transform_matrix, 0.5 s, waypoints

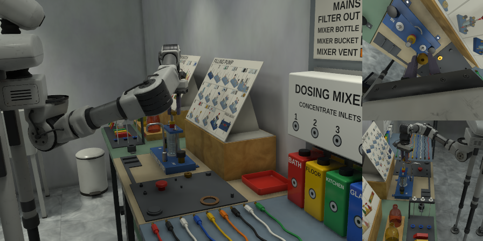R 686 134 215, 0 0 -100, 84 -54 0, 26. Base. Camera 315 -1135 485, 29 93 -23, 95 -31 -5
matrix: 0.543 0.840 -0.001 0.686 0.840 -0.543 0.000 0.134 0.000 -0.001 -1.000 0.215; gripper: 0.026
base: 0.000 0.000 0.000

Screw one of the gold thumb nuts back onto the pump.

matrix: 0.540 0.842 0.002 0.687 0.842 -0.540 0.002 0.134 0.002 0.001 -1.000 0.213; gripper: 0.000
